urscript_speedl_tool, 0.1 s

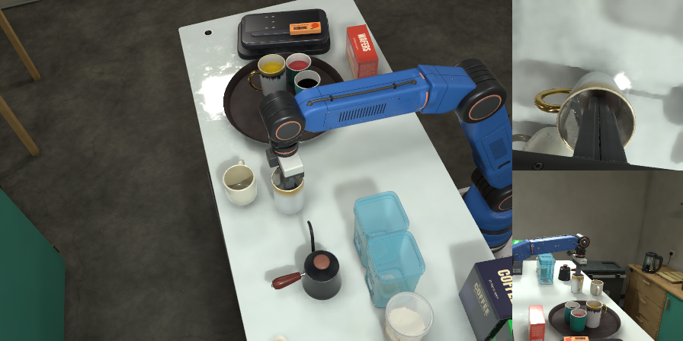R -32 1155 764, 1 100 0, 28 -1 -96, 0. Camera 1238, -8 81 58, 99 10 0

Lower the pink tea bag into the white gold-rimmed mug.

speedl(in_tool([0.006, 0.000, 0.041, 0.00, 0.00, 0.00]), a=5)
rq_move(255)
